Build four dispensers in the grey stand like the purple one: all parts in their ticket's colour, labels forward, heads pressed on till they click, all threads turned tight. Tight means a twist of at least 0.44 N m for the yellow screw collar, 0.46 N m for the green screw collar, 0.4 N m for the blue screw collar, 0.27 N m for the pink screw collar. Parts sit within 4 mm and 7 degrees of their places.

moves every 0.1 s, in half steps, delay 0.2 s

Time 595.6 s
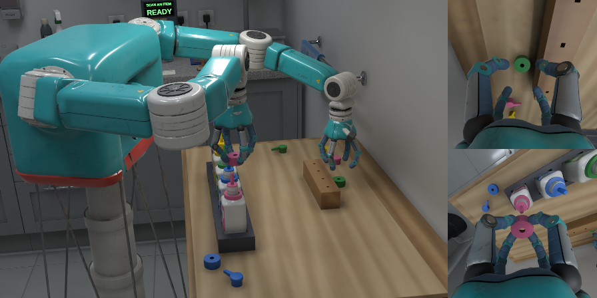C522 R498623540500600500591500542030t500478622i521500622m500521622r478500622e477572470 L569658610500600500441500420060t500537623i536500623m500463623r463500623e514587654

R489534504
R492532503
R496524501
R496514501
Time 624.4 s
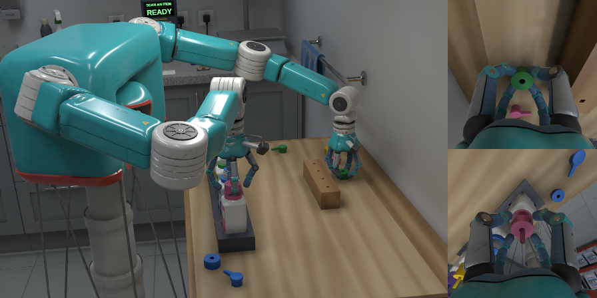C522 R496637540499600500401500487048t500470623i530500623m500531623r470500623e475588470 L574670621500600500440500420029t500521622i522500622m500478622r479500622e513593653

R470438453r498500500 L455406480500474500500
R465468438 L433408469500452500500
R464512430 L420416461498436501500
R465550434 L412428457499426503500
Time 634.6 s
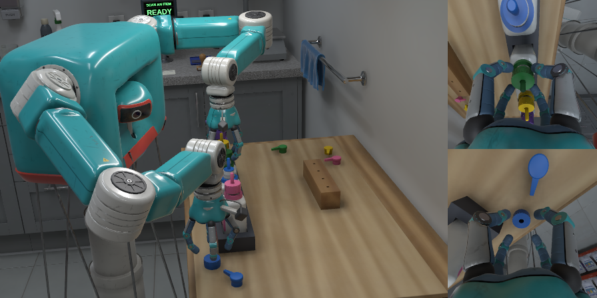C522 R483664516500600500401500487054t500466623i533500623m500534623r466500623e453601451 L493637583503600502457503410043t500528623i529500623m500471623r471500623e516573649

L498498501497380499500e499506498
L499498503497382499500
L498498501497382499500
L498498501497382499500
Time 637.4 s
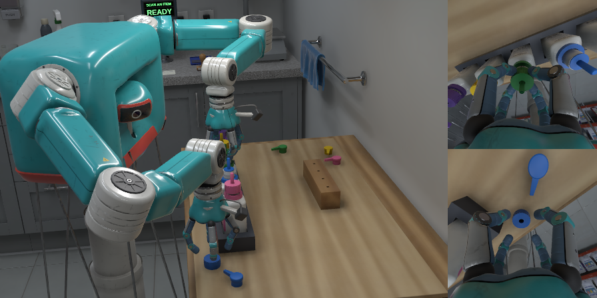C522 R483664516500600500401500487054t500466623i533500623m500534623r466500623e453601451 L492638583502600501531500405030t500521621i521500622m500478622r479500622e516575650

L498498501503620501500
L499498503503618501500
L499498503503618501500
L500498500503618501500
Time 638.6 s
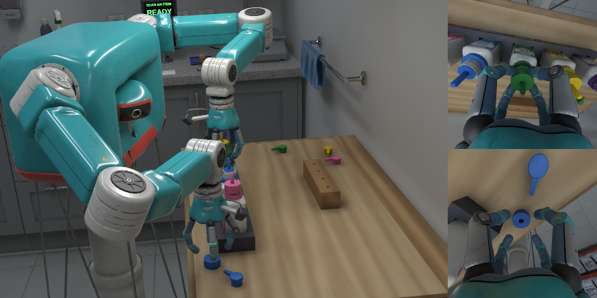C522 R483664516500600500401500487054t500466623i533500623m500534623r466500623e453601451 L492638583502600502426500568030t500521621i521500622m500478622r479500622e516570649

L498498501502620499500t500499500i499500500m500501500r501500500
L498498501503598501500t500501500i501500500m500499500r499500500
L498498501502550499500t500502500i502500500m500498500r498500500
L498498501500502500500t500503500i503500500m500497500r498500500e499492498
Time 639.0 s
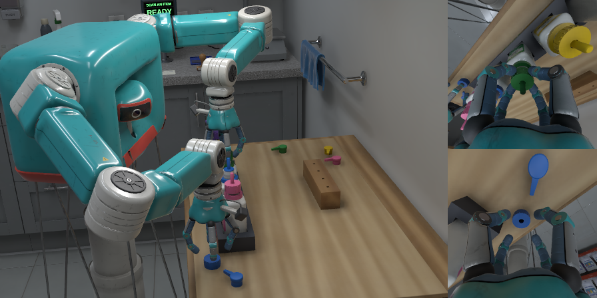C522 R483664516500600500401500487054t500466623i533500623m500534623r466500623e453601451 L492638583502600502499498600032t500522622i523500623m500477623r477500623e516569648

L498496501500466500500
L500496500497434499500
L497496499497404499500i502500500r497500500
L498498501497388499500t500501500i502500500m500499500
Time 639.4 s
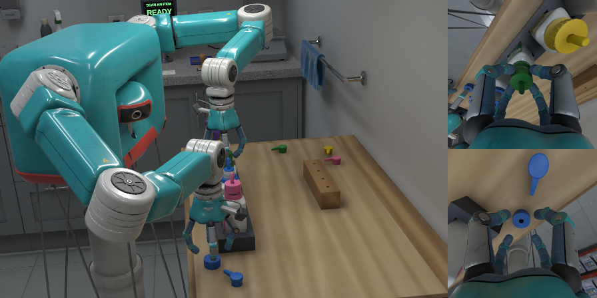C522 R483664516500600500401500487054t500466623i533500623m500534623r466500623e453602451 L493638583502600502479499598038t500525622i525500623m500474623r475500623e516568648

L498498501497382499500t500502501i502500500m500499500r497500500
L498498501497382499500m500498500
L498498501497382499500t500502501i501500500
L498498501497382499500i501500500r499500500
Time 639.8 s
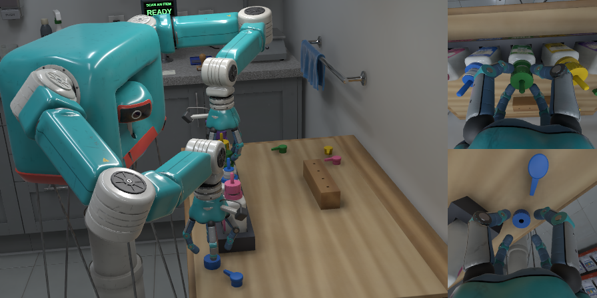C522 R483664516500600500401500487054t500466623i533500623m500534623r466500623e453601451 L492638583502600502408501540041t500527623i528500623m500473623r472500623e516570649

L498498501497380499500t500501500
L498498501497380497500e500504500
L497498499497382497500
L497496499497382499500
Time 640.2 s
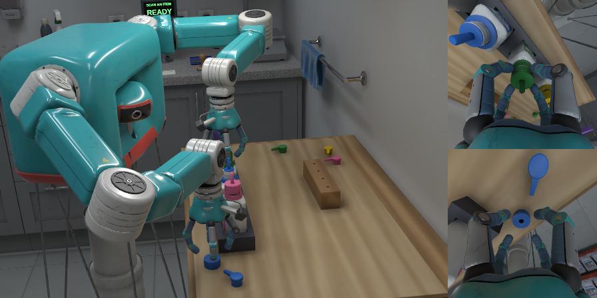C522 R483664516500600500401500487054t500466623i533500623m500534623r466500623e453602451 L492638583502600502407503464043t500528623i528500623m500472623r472500623e516572649

L498496501497382499500
L501498502497382499500
L498498501497382499500
L498498501497380499500e499504498
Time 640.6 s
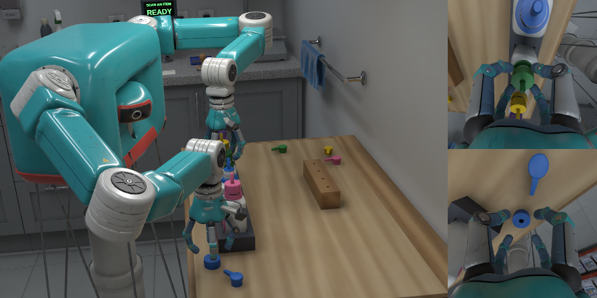C522 R483664516500600500401500487054t500466623i533500623m500534623r466500623e453602451 L492638583502600502467502406043t500528623i528500623m500472623r471500623e516574649

L498498501497380499500
L498498501497382499500
L498496501497382499500
L498498501499382498500
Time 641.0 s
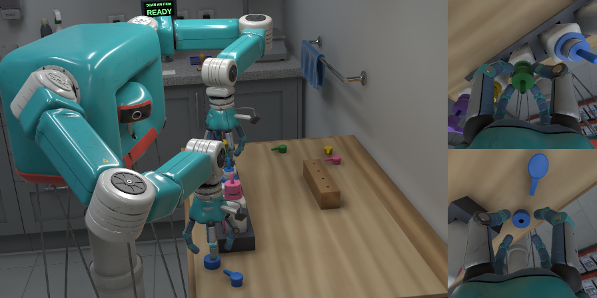C522 R483664516500600500401500487054t500466623i533500623m500534623r466500623e453602451 L492638583502600501552500414043t500528623i528500623m500472623r471500623e516576650

L498498501497382499500
L500498500497382497500
L500498500497380497500
L497498499497380499500t500495500i496500500m500504500r505500500
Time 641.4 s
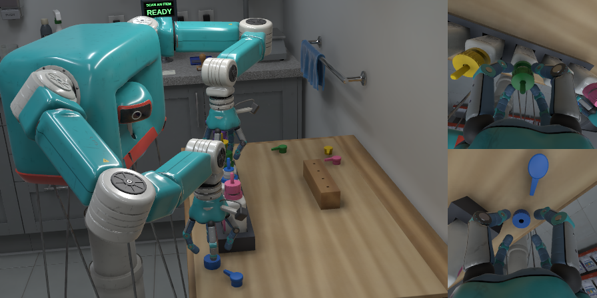C522 R483664516500600500401500487054t500466623i533500623m500534623r466500623e453602451 L493638583503600501600497496043t500528623i528500623m500472623r471500623e515578650

L498496501497382499500
L498496501497404499500i496500500r505500500
L498498501500448500500t500497500i496500500m500504500r504500500
Lt500498499i497500499m500503499r504500498
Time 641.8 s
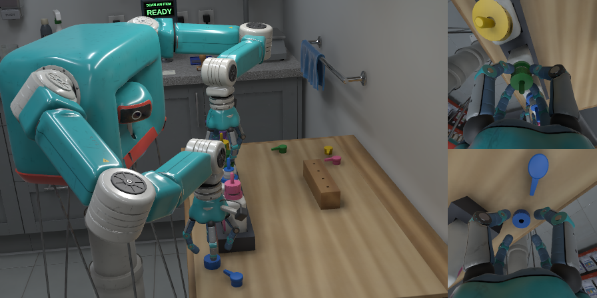C522 R483664516500600500401500487054t500466623i533500623m500534623r466500623e453602451 L492638583502600501576497565035t500524623i525500623m500475623r476500623e515581650

Lt500492497i489500496m500510496r511500495
Lt500487494i481500491m500519491r520500490
Lt500484493i477500489m500523489r523500489
L498498501500516500500t500485493e501494502
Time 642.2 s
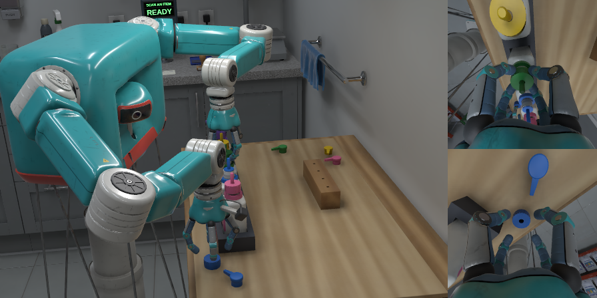C522 R483664516500600500401500487054t500466623i533500623m500534623r466500623e453602451 L493638583502600502574497567030t500521622i522500622m500478622r479500622e515582650

L497498499500540500500i479500489m500521490
L498496501500570500500
L498498501503598501500
L498498501503612501500
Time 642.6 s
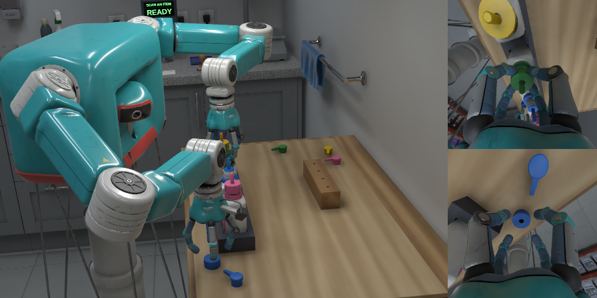C522 R483664516500600500401500487054t500466623i533500623m500534623r466500623e453602451 L492638583502600501590497543029t500521622i522500622m500478622r479500622e515580650

L498498501503618501500
L498496501503618501500
L498496501503618501500e501480496
L498498501503618501500
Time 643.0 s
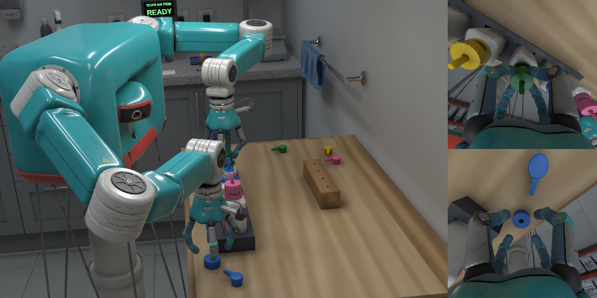C522 R483664516500600500401500487054t500466623i533500623m500534623r466500623e453602451 L492638583502600501587499451029t500521622i522500622m500478622r479500622e515578650

L498498501503620501500
L499498503504620501500
L499498503504618501500
L498498501503618501500
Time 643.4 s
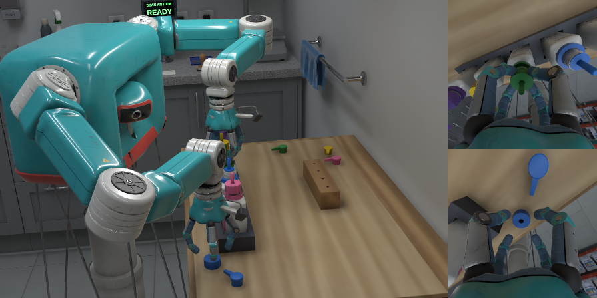C522 R483664516500600500401500487054t500466623i533500623m500534623r466500623e453602451 L492638583502600501529501404029t500521622i522500622m500478622r479500622e516575649

L500498500503618501500
L501498502503620501500
L498498501504620501500
L498498501504618501500
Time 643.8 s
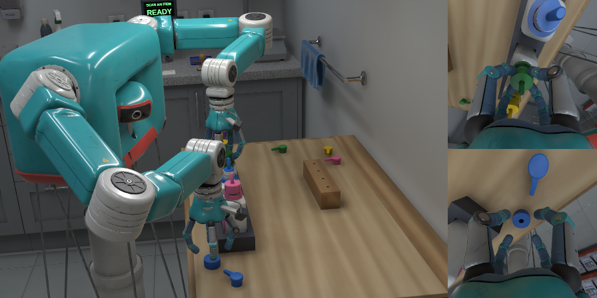C522 R483664516500600500401500487054t500466623i533500623m500534623r466500623e453602451 L492638583502600501436502423029t500521622i522500622m500478622r479500622e516574649

L498498501503618501500
L501496502503620501500e501488497
L500496500503620501500
L500498500502618499500
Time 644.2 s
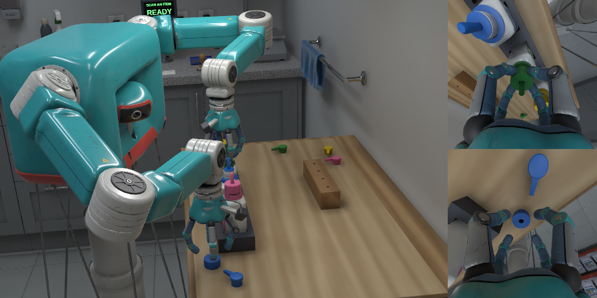C522 R483664516500600500401500487054t500466623i533500623m500534623r466500623e453602451 L492638583502600502400502500029t500521622i522500622m500478622r479500622e516572649

L498498501502618499500
L498498501503620501500
L500498500503620501500e499486498
L499498498503618501500t500493497i489500495m500512495r511500495
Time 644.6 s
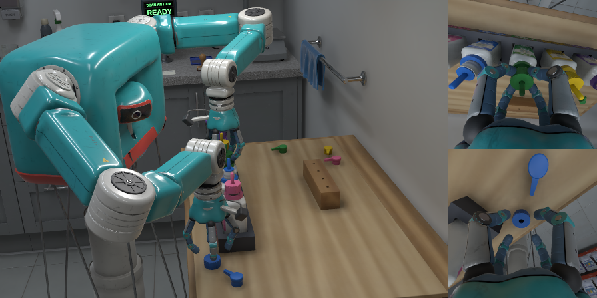C522 R483664516500600500401500487054t500466623i533500623m500534623r466500623e453602451 L492639583502600502436500577029t500521622i522500622m500478622r479500622e516571649

L498496501503618501500t500499500i499500500m500501500r501500500
L498496501502594499500t500501500i501500500m500499500r499500500
L498498501502546499500t500503500i502500500m500497500r497500500
L498498501500500500500t500504500i503500500m500497500r497500500
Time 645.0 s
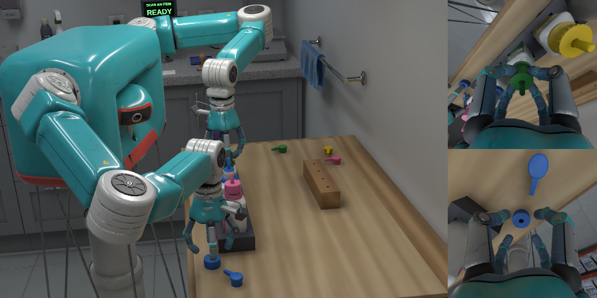C522 R483664516500600500401500487054t500466623i533500623m500534623r466500623e453602450 L492638583502600502500498600032t500522623i523500622m500476623r478500623e515569648

L498498501499464498500i503500500m500497500r497500500
L498498501497432499500m500498500r497500500
L498498501497406499500t500502500i502500500r497500500
L498498501497392499500t500502500m500498500
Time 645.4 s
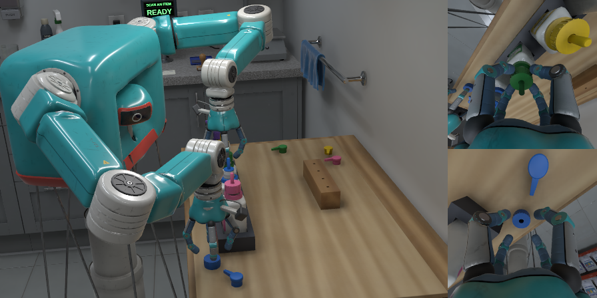C522 R483664516500600500401500487054t500466623i533500623m500534623r466500623e453602450 L492639583502600502479499598039t500526623i526500622m500474623r474500623e515569648

L498496501497388499500t500502500i502500500r498500500
L497496499497388499500
L498498501497388499500
L498498501497388499500
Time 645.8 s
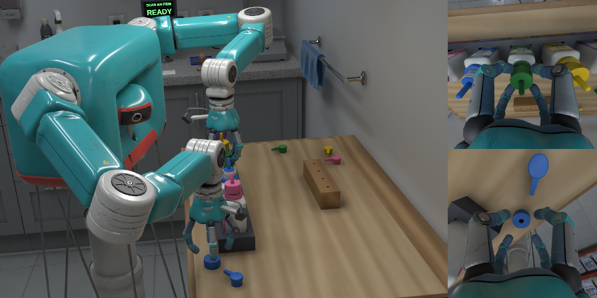C522 R483664516500600500401500487054t500466623i533500623m500534623r466500623e453602450 L492638583502600502410501543043t500528623i528500622m500472623r472500623e516571649

L500498500497388499500t500501500i501500500e502500499
L500498500497386499500
L498498501497386499500
L496500501497388499500
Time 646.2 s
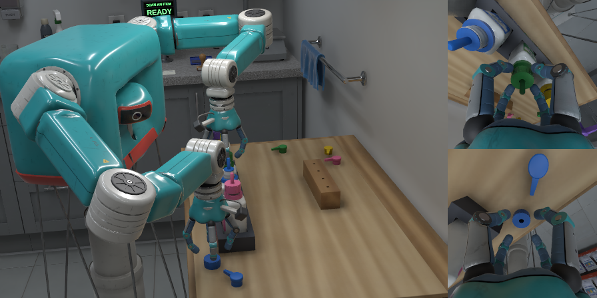C522 R483664516500600500401500487054t500466623i533500623m500534623r466500623e453601451 L493638583502600502404503472043t500529623i529500622m500472623r472500623e516571649

L498496501497388497500
L498496501497388499500
L498498501497386499500
L498498501497386499500
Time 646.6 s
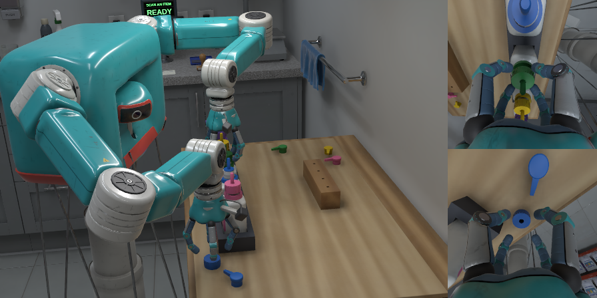C522 R483664516500600500401500487054t500466623i533500623m500534623r466500623e453602451 L492638583502600501456502410044t500529623i529500622m500472623r472500623e516574649

L497498499497388499500
L500496500497388499500
L500498500499386498500e501506502
L498498501499386498500
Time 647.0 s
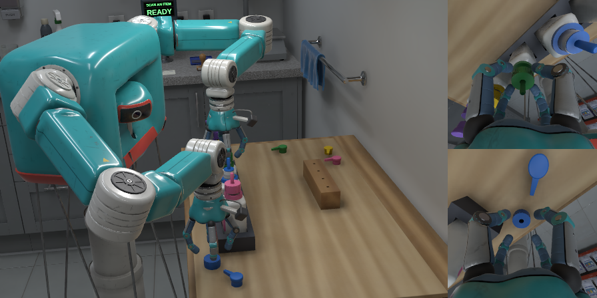C522 R483664516500600500401500487054t500466623i533500623m500534623r466500623e453602451 L493638583502600501547500412044t500529623i529500622m500472623r472500623e516576650

L498498501497388499500
L498498501497388499500
L498496501497388499500
L498498501497386499500t500496500i497500500m500504500r504500500
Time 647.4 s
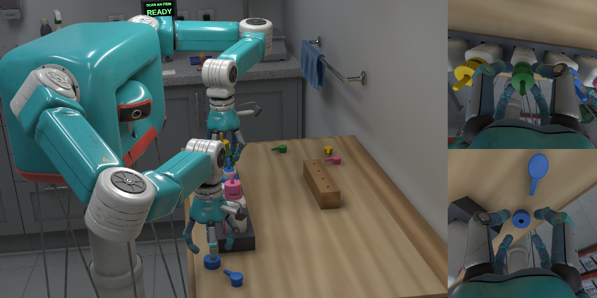C522 R483664516500600500401500487054t500466623i533500623m500534623r466500623e453601451 L493639583502600502594499465044t500529623i529500622m500472623r472500623e515579650

L498498501499386498500e500508500
L498498501499412498500r504500500
L497496499499458498500t500496500i496500500m500504500r504500500
hold
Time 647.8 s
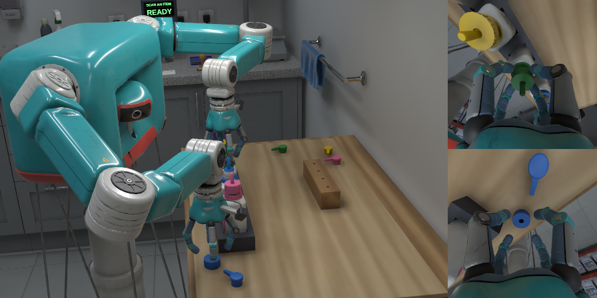C522 R483664516500600500401500487054t500466623i533500623m500534623r466500623e453601451 L493639583502600502590497544037t500525623i526500622m500475623r475500623e515581650

L498498501500498500500i497500500r503500500
Lm500503499r503500499
Lt500495497i492500497m500509496r509500496
L500498500500516500500t500489495i485500493m500517492r517500492
